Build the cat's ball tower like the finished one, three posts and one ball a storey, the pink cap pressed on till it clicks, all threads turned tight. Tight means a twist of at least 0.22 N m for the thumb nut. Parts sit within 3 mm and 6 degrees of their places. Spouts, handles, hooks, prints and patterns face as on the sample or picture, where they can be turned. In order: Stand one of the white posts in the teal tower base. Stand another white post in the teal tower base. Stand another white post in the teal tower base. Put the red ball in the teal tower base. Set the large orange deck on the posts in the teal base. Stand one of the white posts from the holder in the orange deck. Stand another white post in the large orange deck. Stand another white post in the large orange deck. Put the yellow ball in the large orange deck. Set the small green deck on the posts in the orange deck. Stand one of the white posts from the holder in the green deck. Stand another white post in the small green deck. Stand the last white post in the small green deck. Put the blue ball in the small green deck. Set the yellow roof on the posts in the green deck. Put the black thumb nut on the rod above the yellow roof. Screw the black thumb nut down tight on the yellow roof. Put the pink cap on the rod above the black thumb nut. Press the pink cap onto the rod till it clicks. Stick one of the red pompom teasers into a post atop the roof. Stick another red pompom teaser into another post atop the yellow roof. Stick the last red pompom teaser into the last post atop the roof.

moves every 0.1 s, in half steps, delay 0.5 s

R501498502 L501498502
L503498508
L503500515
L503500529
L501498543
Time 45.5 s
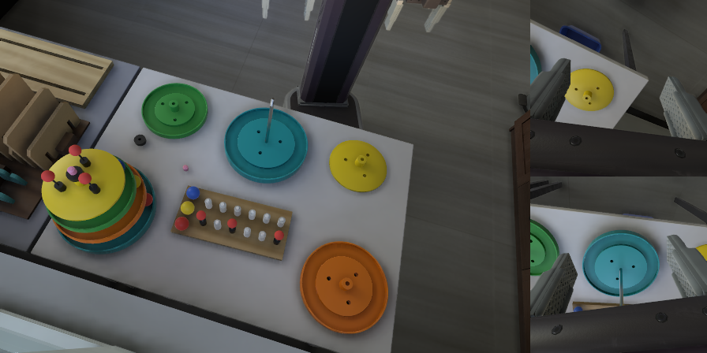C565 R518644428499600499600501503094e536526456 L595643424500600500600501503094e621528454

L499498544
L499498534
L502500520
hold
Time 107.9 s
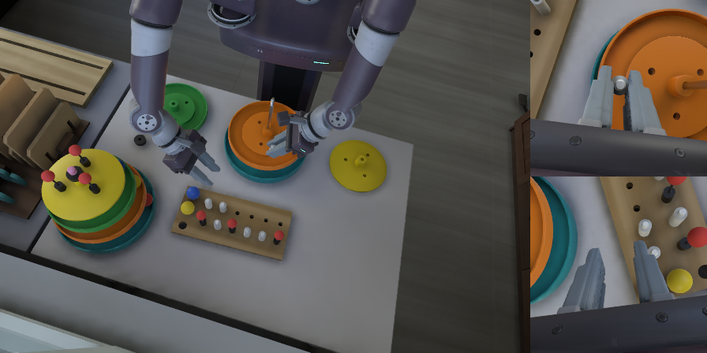C565 R476692336553582479463500407032e462590388 L515687357442582503506501600016e559578382

L484544519
L481538508
L488524504
L496510501
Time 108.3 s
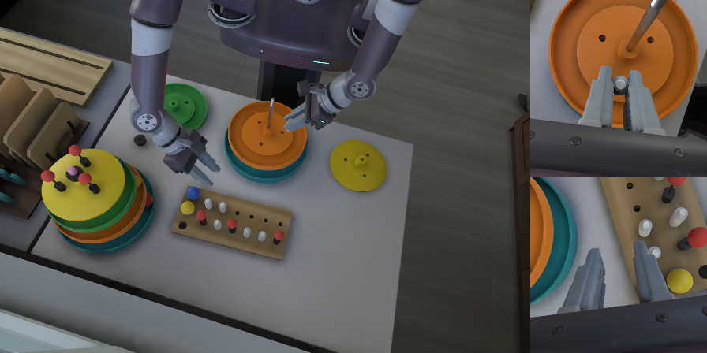C565 R476692336553582479463500407032e461590388 L525683375443582503506500600016e566571393

hold
hold
hold
L501500502
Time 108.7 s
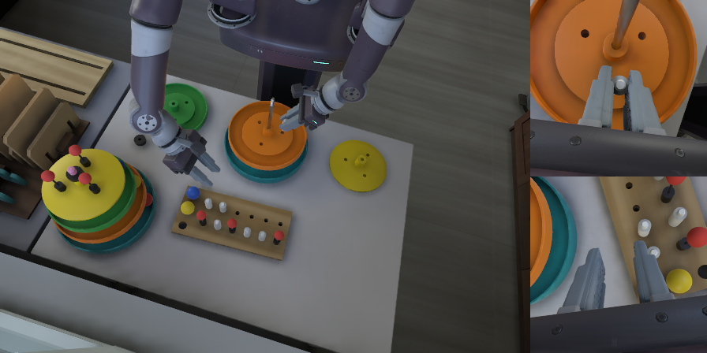C565 R476692336553582479463500407032e462590388 L522692378443582505507499600016e563577392

L501504502
L498506501
L498508501
L501508502
L502508503
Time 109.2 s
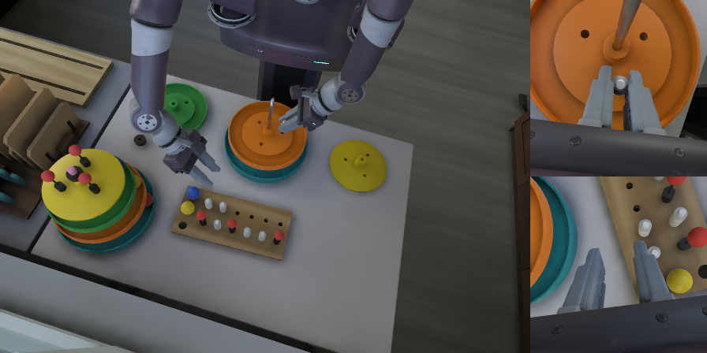C565 R476692336553582479463500407032e462590388 L522692378443582504507500600016e562578391

L501508502
L501510502498500501500
L501508502
hold
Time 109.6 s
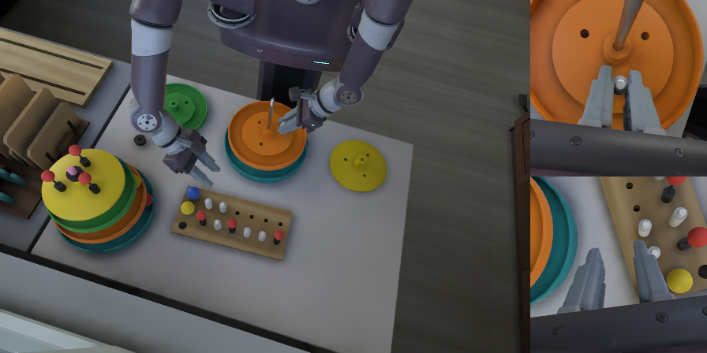C565 R476692336553582479463500407032e462590388 L521694378443582504507499600016e561579391

hold
L501498502
hold
hold
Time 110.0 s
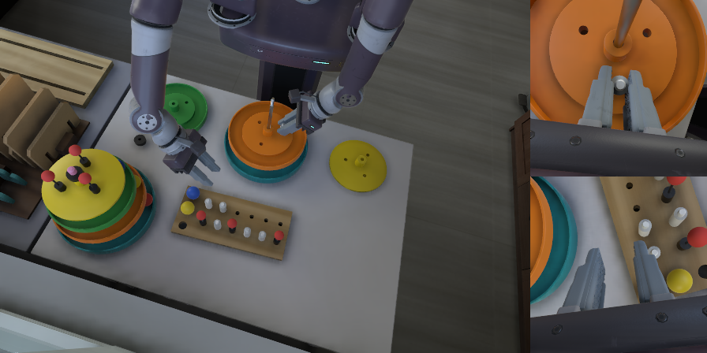C565 R476692336553582479463500407032e462590388 L521696378442582504507500600016e561581390

hold
L501498502500500500510
L501498502500500500507
hold
hold
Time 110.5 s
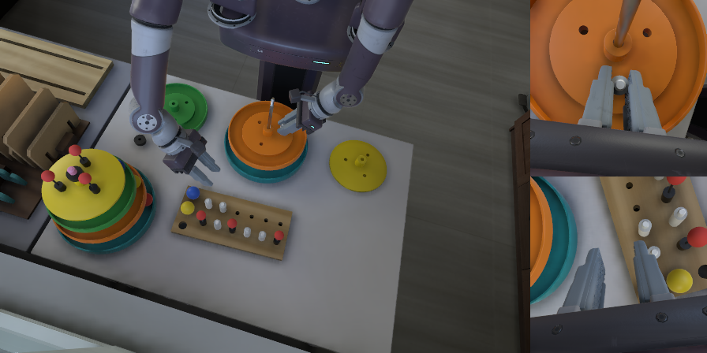C565 R476692336553582479463500407032e462590388 L521696378443582504507500600016e561581390

R503498498 L503494501
R509502492 L506484501
R517506479 L513468501
R529512461 L529450499
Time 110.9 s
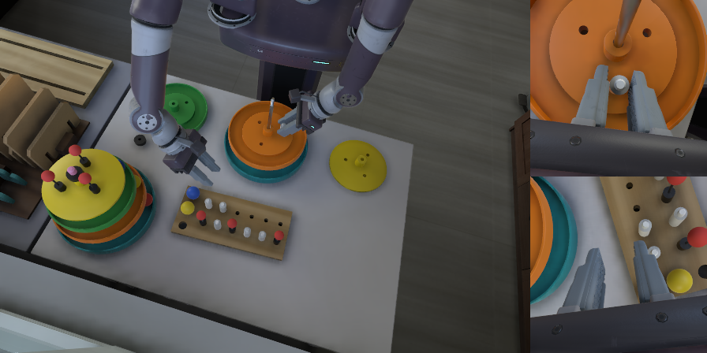C565 R476692336553582479463500407032e462590388 L521696378443582504507500600023e561581390

R534518450 L540444492500498500509
R533532453 L545458474501494497500
R525538463 L542482449500490493500
R512536479 L540504424500486490500
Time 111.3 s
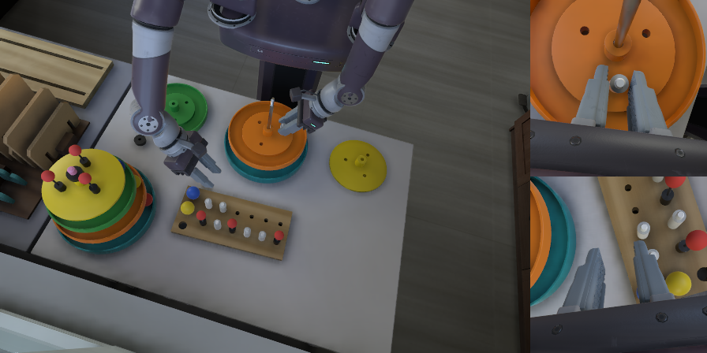C565 R477692335553582479463500407032e462590387 L522694378443582504507500600023e562580390

R504524492 L539518405501482487500
L540522399501480484500
L539522402500480486500
L536520407500482486500
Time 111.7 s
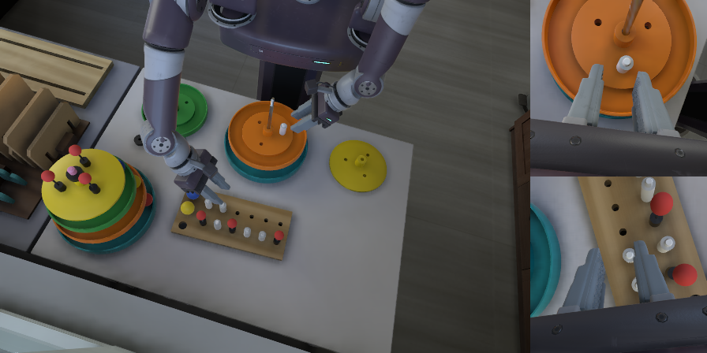C565 R483698325553582480464501407032e465597381 L530684374443582502504500600032e568571394

L530518421499484488500
L522512444499488491500
L513506466499492496500
L507502485
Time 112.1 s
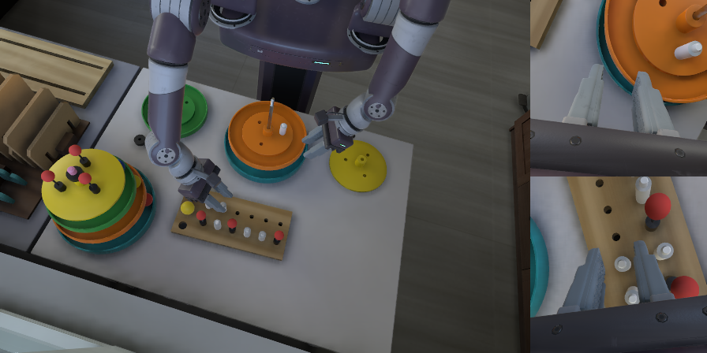C565 R484702323553582479463500407032e466602378 L538688355451587497492499600032e571573385

L503500498499498498500
hold
hold
R501506502
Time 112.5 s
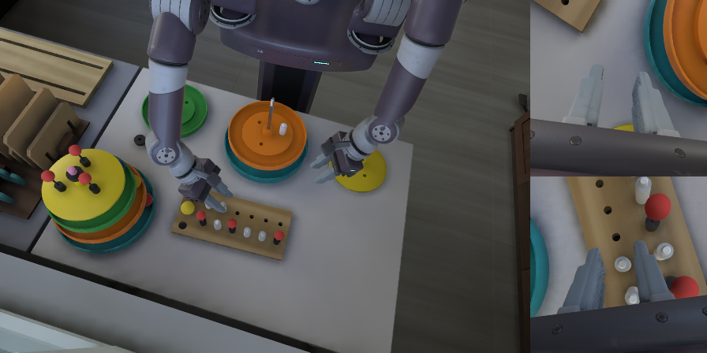C565 R484702323553582479463500407032e466602379 L543691340458590493482500598032e572577377

R500516500
R498528501
R498536501
R498532501
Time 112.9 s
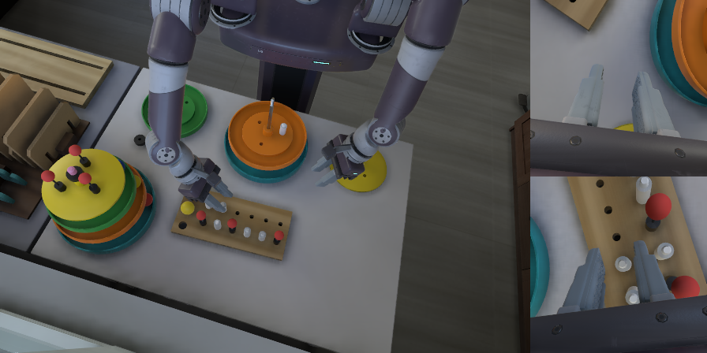C565 R484702323553582479463500407032e466602379 L544692339459591492481500598032e572577376

R500522500
R500510500
hold
R501500502
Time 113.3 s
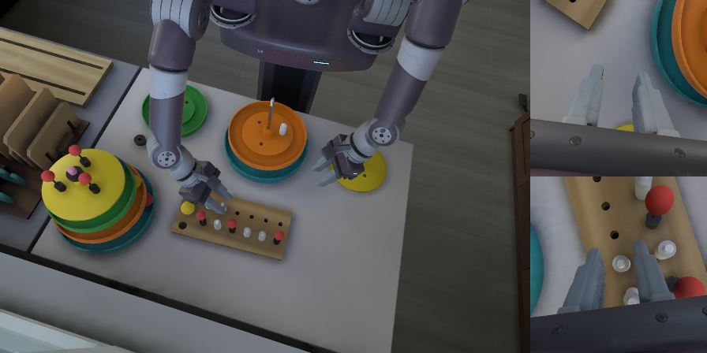C565 R484706323553582479463500407032e466605378 L544692339459591492481500598032e572577376

R501500502500500500477
hold
hold
R499496503
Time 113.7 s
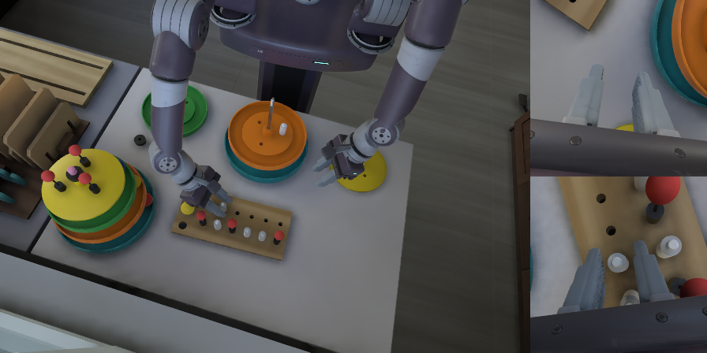C565 R484711323553582479463500407032e465609376 L544692339459591492481500598032e572577376

R499494503
R501484502
R501468502
R503442508
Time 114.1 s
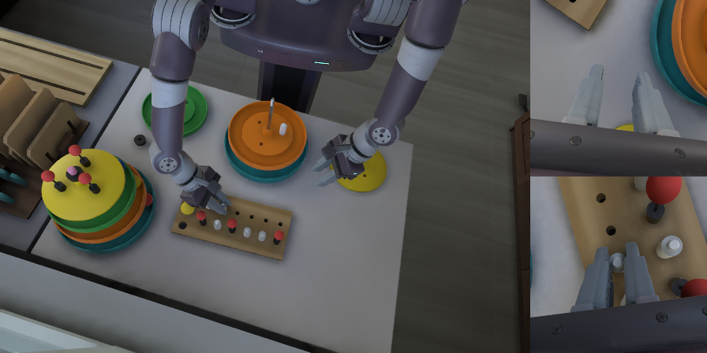C565 R484711323553582479463500407017e465609376 L544692339459591492481500598032e572577376

R504424517
R512430545
R522446575
R530460596
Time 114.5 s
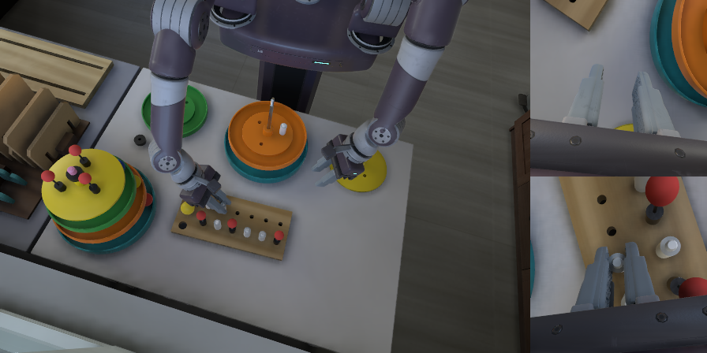C565 R484709323553582479463500407016e465608376 L544692339459591492481500598032e572577376

R532468607
R533474611
R533476614
R534474613502498499500
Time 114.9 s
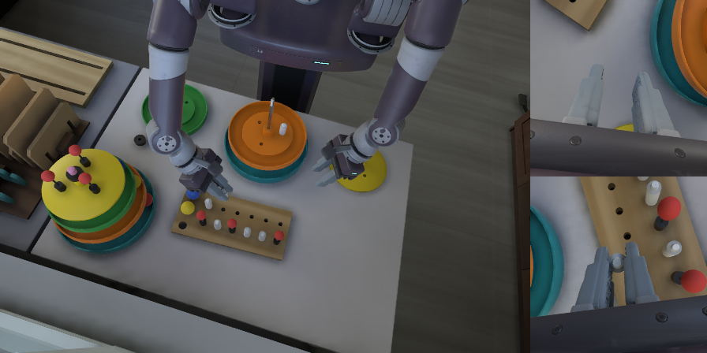C565 R486696329553582478463499407016e467596382 L544692339459591492481500598032e572577376

R533474611
R533474611
R533476611e520464564
R532484599
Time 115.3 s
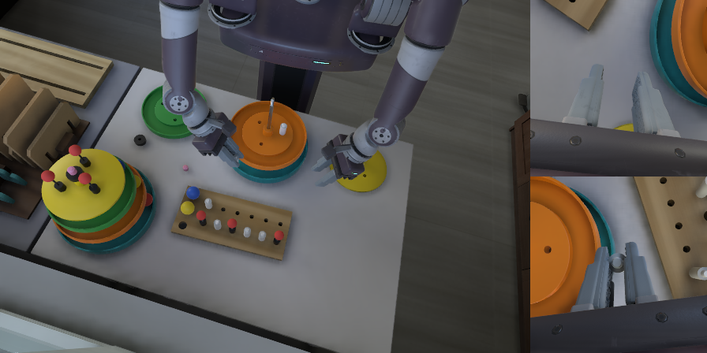C565 R492690350553582478463499407016e470583394 L544692339459591492481500598032e572578376

R531496580
R533522548
R531542517
R523544498
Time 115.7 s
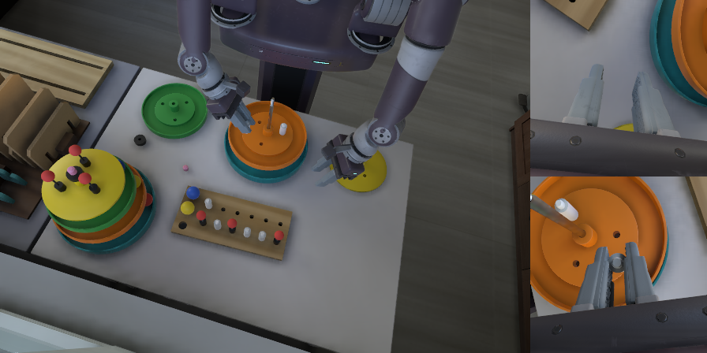C565 R499684372553582478463499407016e475574409 L544692339459591492481500598032e572578376

R514532493
R507518495
hold
hold
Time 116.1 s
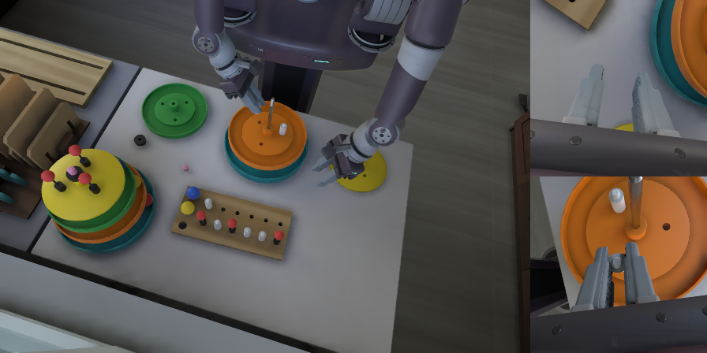C565 R506686386553582479464500407016e478571418 L544692339459591492481500598032e572577375

R501498502
hold
R498502501
R494504502
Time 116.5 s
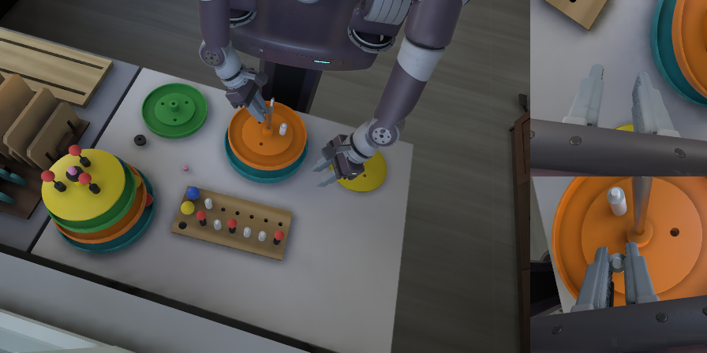C565 R508692385554582479464500407016e480578414 L544692339459591492481500598032e572577375

R494506502e493504490
R497508502e495504486
R498510501e497506485
R500510500e498506487
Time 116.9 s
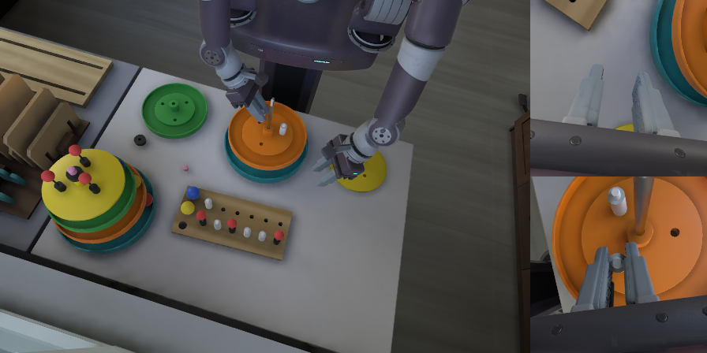C565 R509692384554582479464500407016e480578414 L544692339459591492481500598032e572577375

R501508502e498506487
R499508503e498506487
R499506503e499504491
Re499502496
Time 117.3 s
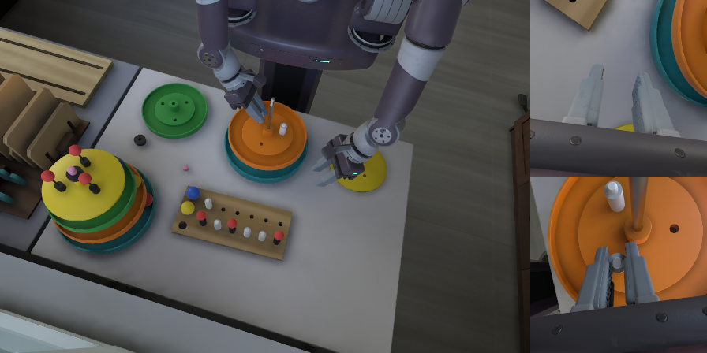C565 R508694384554582479464500407016e479579412 L544692339459591492481500598032e572577375

hold
hold
R501498502500500500500
hold
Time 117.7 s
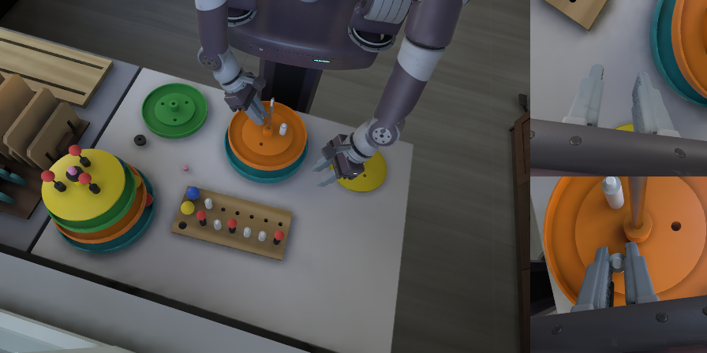C565 R507696384554582479464500407016e478581409 L544692339459591492481500598032e572577375

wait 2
R498500501500500500510
R498500501500500500507
R499496503
R498484504
R493468507e495470503 Le501500502
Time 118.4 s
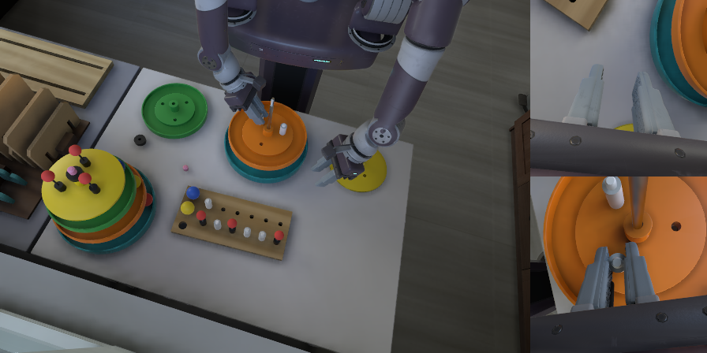C565 R508696384554582479464500407016e478581409 L544692339459591492481500598032e572577375

R482452513
R472442512500500500508
R471454493500502500500
R479476466501504502500
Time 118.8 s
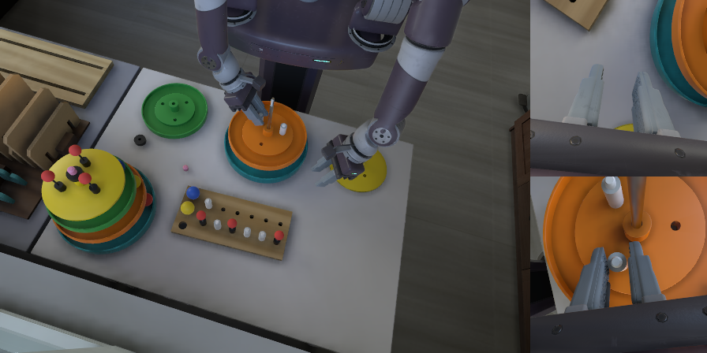C565 R507696384554582479464500407023e478581409 L544692339459591492481500598032e572577375

R488498430503506505500
R494510404502508506500
R497514390502510506500
R497514387502510506500
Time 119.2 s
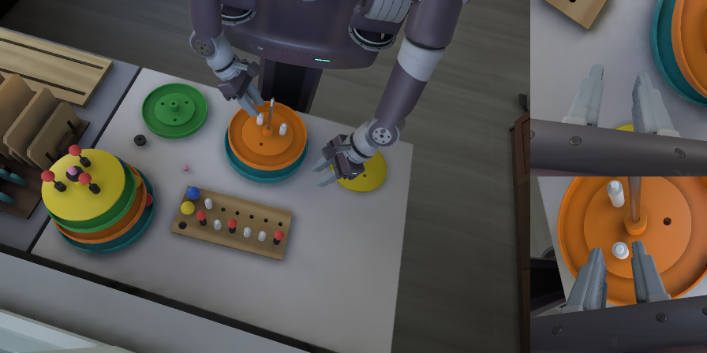C565 R503686386553582479463500407031e476572412 L544692339459591492481500598032e572577375

R500514388502510506500
R506516389502512506500
R510516388502512506500
R515514388500510507500
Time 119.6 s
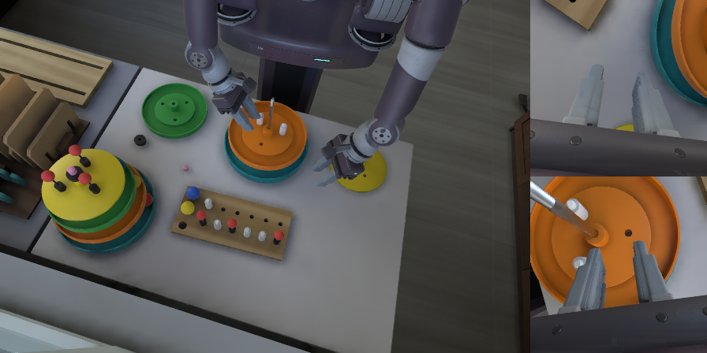C565 R500686370550584478459500409031e476571407 L544692339459591492481500598032e572577375

R520514389500510507500
R524514391502512506500
R526514390502512506500
R525516392502510506500
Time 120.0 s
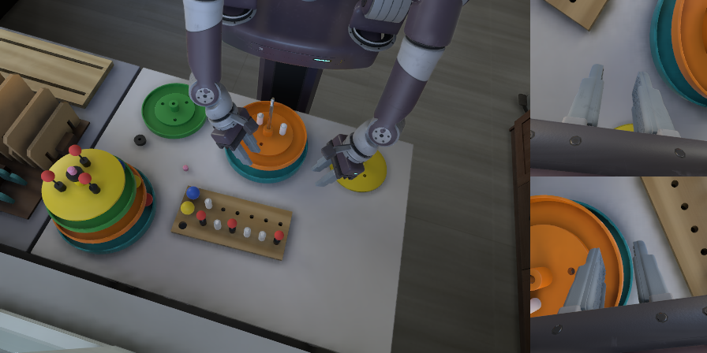C565 R501689347545586477452501412031e478576393 L544692339459591492480500598032e572577375

R524524405502510506500
R521532422501508504500
R513534452
R505530479
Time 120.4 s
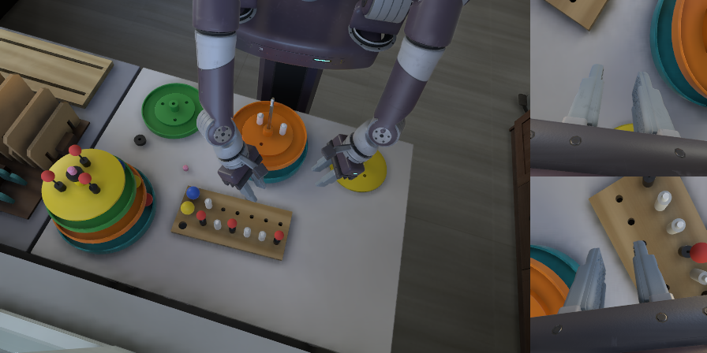C565 R505693324539589476446501416031e483584381 L544692339459591492480500598032e572577375

R501516494497502499500
hold
R499498503
hold
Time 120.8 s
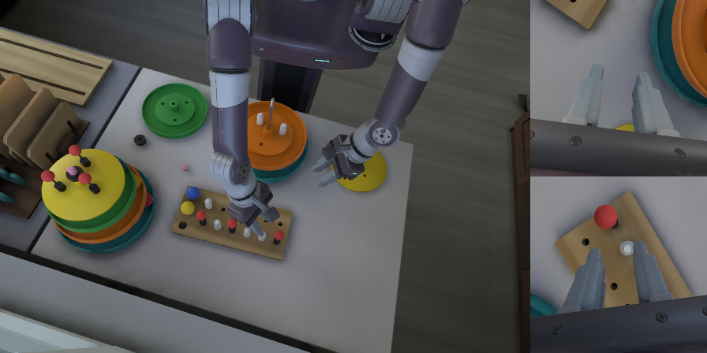C565 R510699305534591476442501419031e488597371 L544692339459591492481500598032e572577375

R499500503
R500506500
R501514502
R501528502
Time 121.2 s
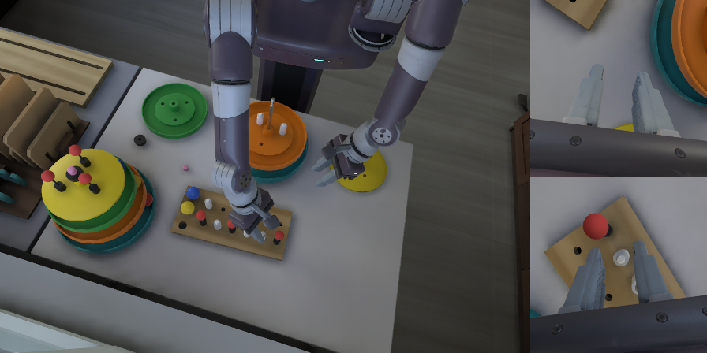C565 R510702304534591475441500419031e488602369 L544692339459591492481500598032e572577375

R501538502
R498534501
R498522501
R499512503
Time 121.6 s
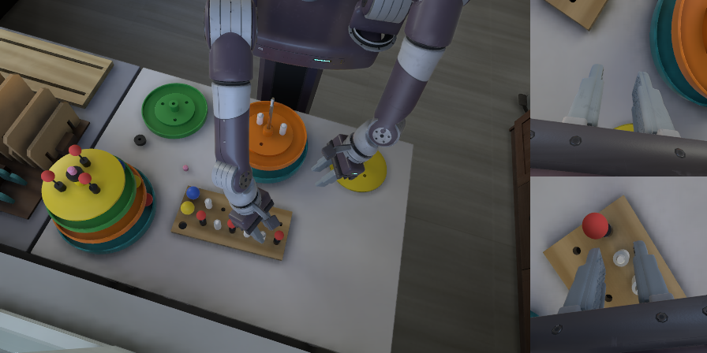C565 R510703304534591475441500419031e488603369 L544692339459591492481500598032e572577375

hold
hold
hold
R498498501500500500477
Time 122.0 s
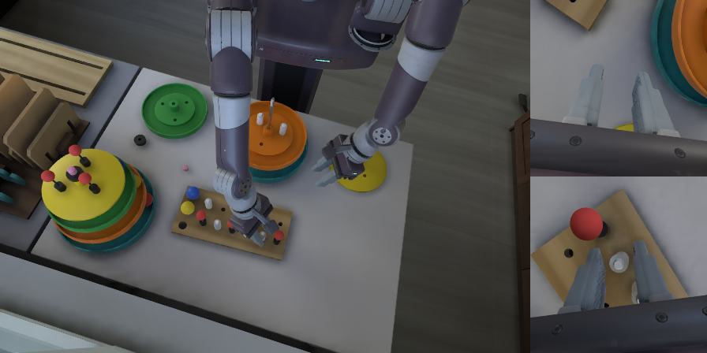C565 R510710303534591475441500419031e488608368 L544692339459591492481500598032e572577375

hold
hold
hold
R499490503
R499478503
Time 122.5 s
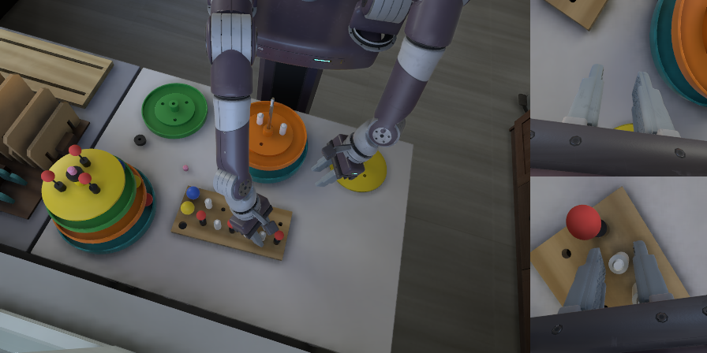C565 R510711304534591475441500419031e489610367 L544692339459591492481500598032e572577375

R499458503
R502436506500498500500
R500430514500492500500
R499442527500484500500
